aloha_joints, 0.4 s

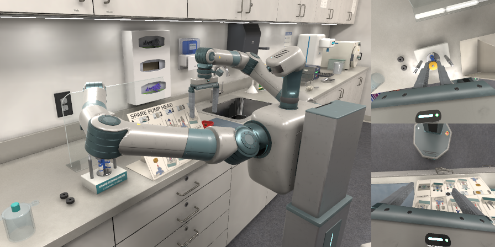R joints 116 6 -79 101 -62 98 -81, 435 80 235, 0 0 -100, 0 100 0, 128. L joints -40 107 51 99 104 -97 -151, 505 554 128, 0 0 -100, 13 -99 0, 26. Torso joints 635. Base. Camera -479 891 615, 75 -57 -34, -61 -79 0
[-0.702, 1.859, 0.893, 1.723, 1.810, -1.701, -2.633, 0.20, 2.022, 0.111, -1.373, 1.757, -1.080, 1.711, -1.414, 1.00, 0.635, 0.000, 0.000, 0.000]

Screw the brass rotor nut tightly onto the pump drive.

[-0.702, 1.859, 0.893, 1.723, 1.811, -1.700, -2.640, 0.29, 2.022, 0.111, -1.373, 1.757, -1.080, 1.711, -1.415, 1.00, 0.635, 0.000, 0.000, 0.000]
